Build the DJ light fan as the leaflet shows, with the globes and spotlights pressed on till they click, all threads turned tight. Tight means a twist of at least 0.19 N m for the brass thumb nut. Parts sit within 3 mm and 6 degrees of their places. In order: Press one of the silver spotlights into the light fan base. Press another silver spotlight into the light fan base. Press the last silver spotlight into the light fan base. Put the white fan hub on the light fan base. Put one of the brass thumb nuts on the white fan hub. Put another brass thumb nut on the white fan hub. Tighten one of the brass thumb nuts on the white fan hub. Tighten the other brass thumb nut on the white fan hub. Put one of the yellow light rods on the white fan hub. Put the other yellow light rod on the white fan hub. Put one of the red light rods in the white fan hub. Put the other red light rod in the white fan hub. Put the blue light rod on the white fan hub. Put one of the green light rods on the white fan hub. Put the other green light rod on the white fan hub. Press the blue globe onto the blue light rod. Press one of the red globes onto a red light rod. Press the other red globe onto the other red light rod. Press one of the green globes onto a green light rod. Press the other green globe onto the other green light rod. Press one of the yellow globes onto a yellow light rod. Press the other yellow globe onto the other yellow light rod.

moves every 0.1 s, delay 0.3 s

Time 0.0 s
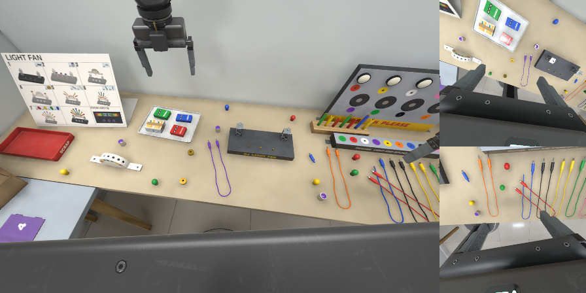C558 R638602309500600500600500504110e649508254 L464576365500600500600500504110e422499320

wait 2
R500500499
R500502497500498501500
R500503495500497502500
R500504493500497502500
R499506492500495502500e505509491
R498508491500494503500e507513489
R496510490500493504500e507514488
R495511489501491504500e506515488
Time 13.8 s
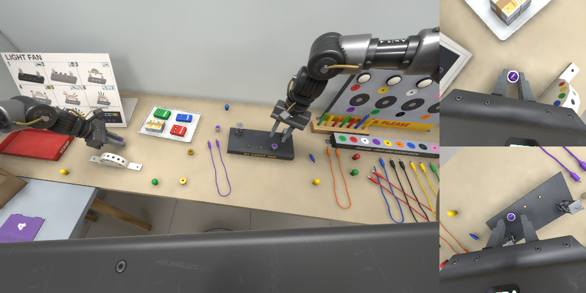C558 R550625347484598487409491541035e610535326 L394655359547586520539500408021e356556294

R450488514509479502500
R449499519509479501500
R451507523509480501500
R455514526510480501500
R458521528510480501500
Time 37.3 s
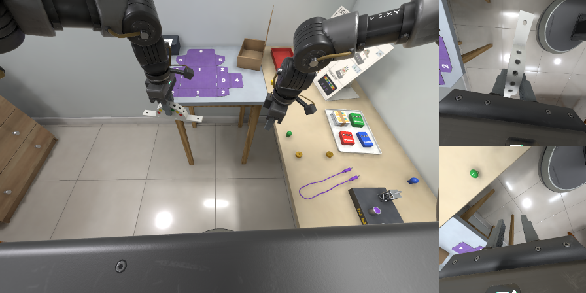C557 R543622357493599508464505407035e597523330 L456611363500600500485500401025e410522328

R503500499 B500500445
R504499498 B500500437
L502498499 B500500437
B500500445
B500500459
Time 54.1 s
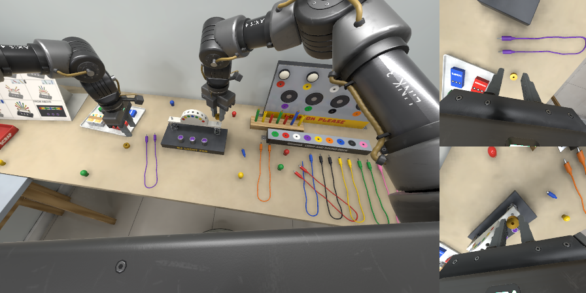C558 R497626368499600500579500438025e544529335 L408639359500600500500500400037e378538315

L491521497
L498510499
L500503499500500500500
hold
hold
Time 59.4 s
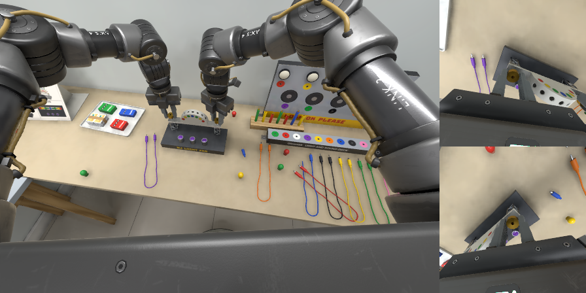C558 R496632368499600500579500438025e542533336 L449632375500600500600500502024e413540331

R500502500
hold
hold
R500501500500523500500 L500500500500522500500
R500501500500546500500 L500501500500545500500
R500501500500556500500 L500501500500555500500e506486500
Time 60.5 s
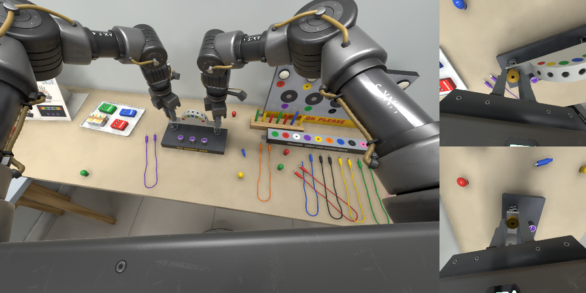C558 R496634368500600500497500400025e544541337 L449634375500600500561500421024e416535332

R500501500500556500500e500502500 L501501499500556500500e500500500
R500501500500557500500e500500500 L501501499500556500500e499501500
R500501500500557500500e500501500 L501501499500556500500e499501500
R500501499500557500500e500502500 L501501499500556500500e499501500
R500501499500556500500e500500500 L501501499500556500500e499501500
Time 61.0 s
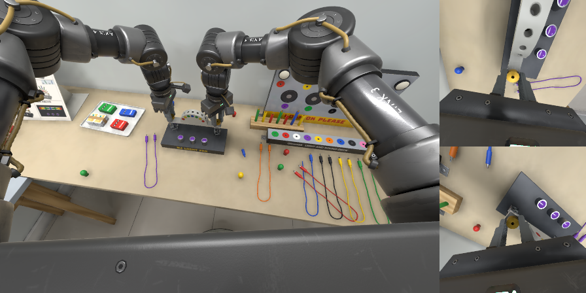C558 R497634368500600500413500451025e545543337 L449634375500600500464500407024e416535331

R500501499500556501500e500501500 L500501498500555500500e500502500
R500501499500556501500e501501500 L500501498500556500500e500501500
R500501499500556501500e500500500 L500501498500556500500e500501500
R500501500500556500500e500502500 L500501498500556500500e502501501
R500501500500556500500e500502500 L500501498500556500500e499500500
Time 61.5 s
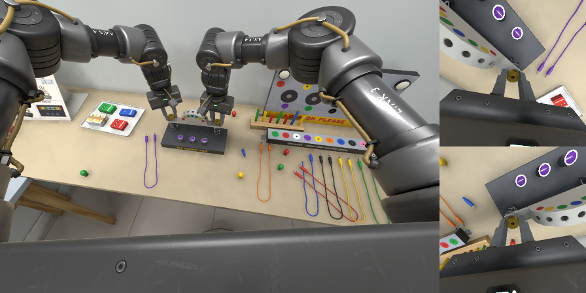C558 R497634368500600500413500550025e545543337 L449634375500600500402500483024e416535331

R500501500500556501500e501500500 L500501498500555500500e499502500
R500501500500556501500e501498500 L500501498500555501500e499502500
R500501500500556500500e501501500 L500501498500556501500e502501501
R500501500500557500500e500502500 L500501498499557500500e500500500
R500501500500556500500e500500500 L499501499499555500500e500500500
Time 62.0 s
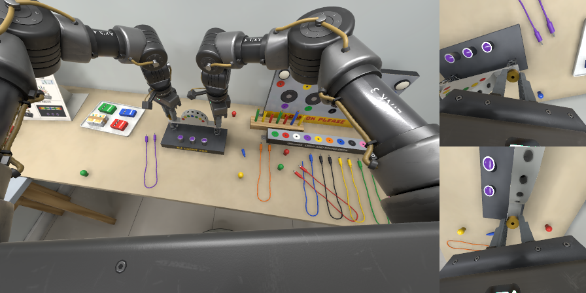C558 R497634368500600500508500600025e545543337 L450634375500600501442500582024e416535331

R500501500500557500500e501501500 L499501499500556500500e499500500
R500501500500557500500e500501500 L499501499500556501500
R500501500500552500510 L499501499499552501510
R500501500500533500508 L499501499499533500509
R500501500500513500500 L499501499500512500500
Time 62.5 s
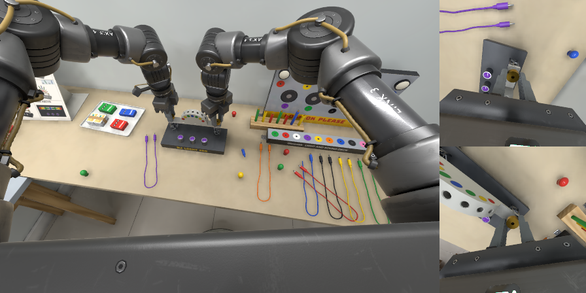C558 R497634368500600500585500553025e545544337 L450634375500600500530500595024e417534331

hold
hold
R500500499
R500500500500496501500 L501499500500497500500
R500500500500478501500e501492500 L501500500500478500500
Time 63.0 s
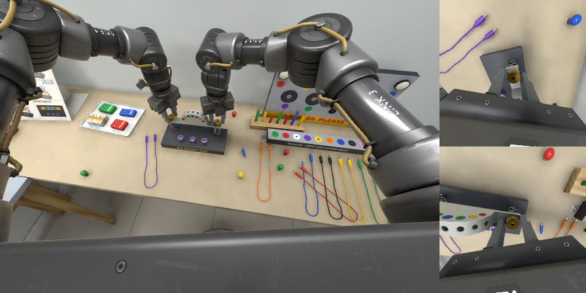C558 R497634368500600500597500525033e545546337 L449635375500600500557500583033e418532331

R500500500500458500500 L500500500500458500500
R500499499500448499500 L499500500500448500500
R500499500500447500500 L499500500500447500500
R500500500500447500500e496486498 L500500500500447500500
R500500500500447500500 L501500500500447500500
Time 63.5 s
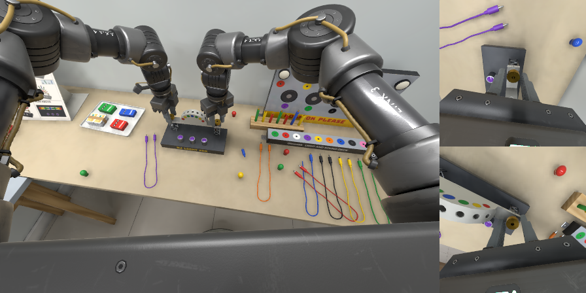C558 R497634368500600500572500569033e544541337 L450634375500600500509500600033e416535331

R500500499500447500500 L501500500500447500500
R500499499500447500500 L500500500500447500500
R500499500500446500500e499495499 L499499500500446500500e498507500
R500499501500447500500e501499500 L500500499500447500500
R500501500500447500500e501500500 L501500500500447500500e501499500
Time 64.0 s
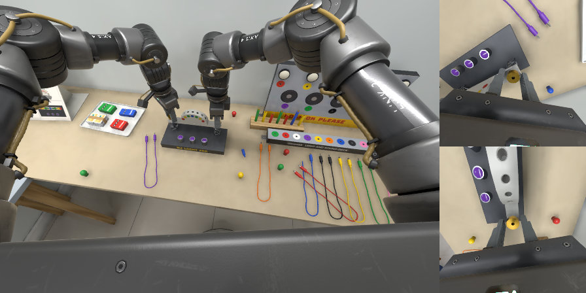C558 R497634368500600500482500598033e542535336 L450634375500600500422500563033e413542332

R500500500501446500500e501499500 L501500500500447500500
R500500499500447500500 L500499500500447500500e501497500
R500500500500447500500e500498500 L499500499500446500500e502497499
R499500500500447500500e503503501 L500499499500447500500
R501500500500447500500e502502501 L500500500500447500500e501503499
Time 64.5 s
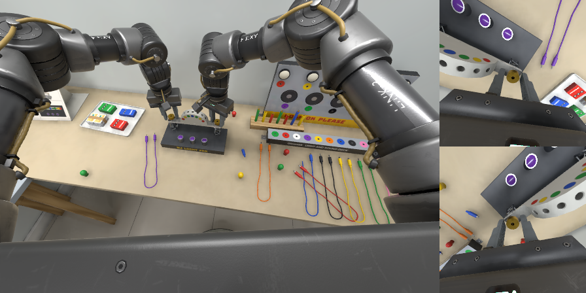C558 R497634368500600500408500539033e541534335 L449634375500600500405500470033e413543331

R501500500500447500500e500499500 L500500501500447500500e501500500
R500500500500447500500e501499500 L500500500500447500500e502498500
R499499499500447500500e501500500 L500499499500447500500e501499500
R499499499500447500500e501501500 L500499499500447500500e501499501
R500499500500446500500e500499500 L500500500500446500500e501499500
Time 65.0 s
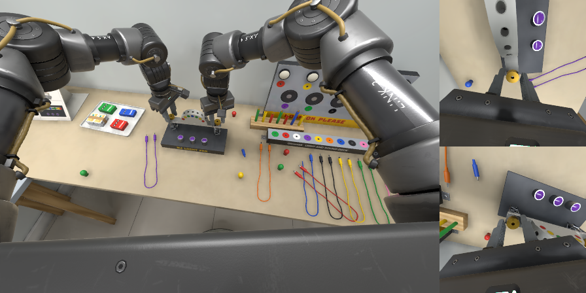C558 R497634368500600500416500445033e541534336 L449634375500600500472500404033e413543331

R501500501500446500500e500499500 L500500500500446500500e500501500
R501500500500446500500e501501500 L500500500500447500500e500501501
R500500500500447500500e501501500 L500499500500447500500e498501501
R500500499500446500500e500500500 L501499500500446500500e500499500
R500500500500446500500e501500500 L500500500500446500500
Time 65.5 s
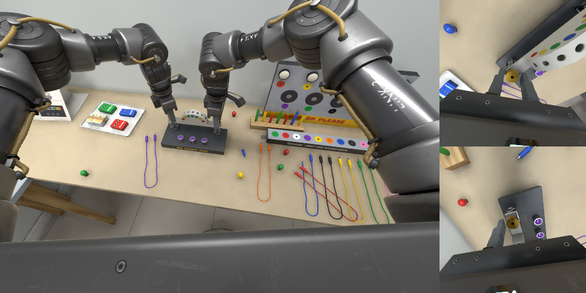C558 R497634368500600500499500400033e542534336 L449634375500600500564500423033e413543332

R500500500500446500500 L500500500500446500500e501500500
R500500500500450500500 L500500499500450500500
R499499499500468500500 L501500499500469500500
R500499500 L500500499500488500500
hold
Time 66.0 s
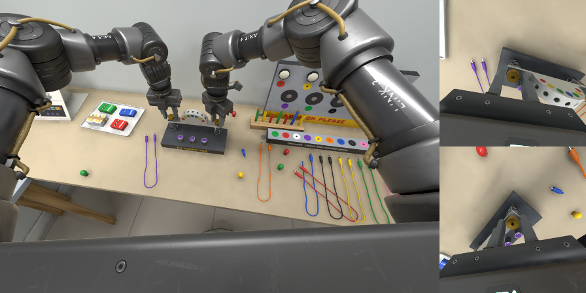C558 R496634368500600500582500443033e540532335 L449634375499600500600501509033e413543331

hold
R501500500500500500467 L500500500500500500467
hold
hold
hold
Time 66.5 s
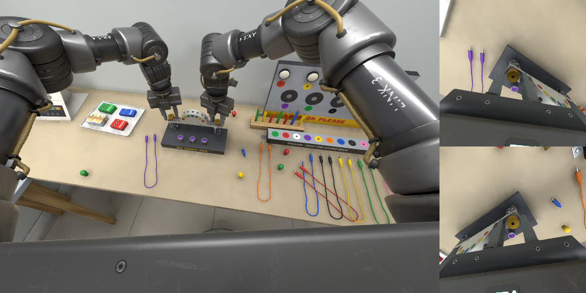C558 R496634368500600500587500451033e540531335 L449634375499600500598501520033e413544332

R500500500500504500500 L500500500500504500500
R500500500500522500500 L500500500500522500500e500491500
R500500500500541500500 L500500500500541500500
R500500500500551500500 L500500500500551500500
R500500500500553500500 L500500500500553500500
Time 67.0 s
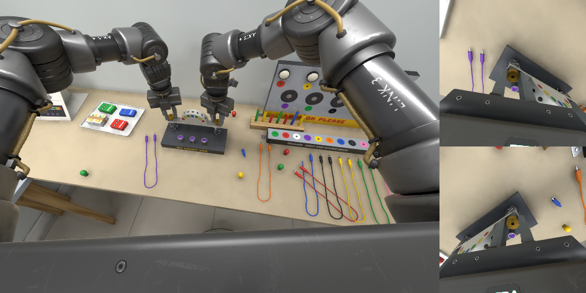C558 R497634368500600500581500441024e541532335 L450634375500600500600500507025e413543332

R500500500500553500500 L500500500500553500500e505487500
R500500500500553500500 L500500500500553500500
R500500500500552500500 L501500500500553500500
R500500500500553500500 L501500499500554500500e504494500
R500500500500553500500 L501500499500553500500e501499500
